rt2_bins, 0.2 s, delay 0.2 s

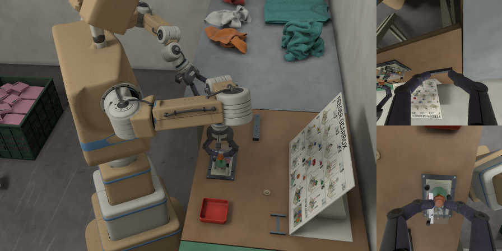R 335 -189 76, 0 0 -100, -88 48 0, 16, tips 0 -17 131, 0 16 131. L 409 113 108, 46 -46 -76, 71 71 0, 35, tips 0 26 146, 0 -25 147. Base. Camera -66 -1200 1196, 21 72 -66, 94 -33 -7

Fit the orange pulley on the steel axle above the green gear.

0 128 128 127 128 128 128 253 128 128 128 128 128 128 128 128 128 128 128 128 185 128 128 128 128 128 128 128 128 128
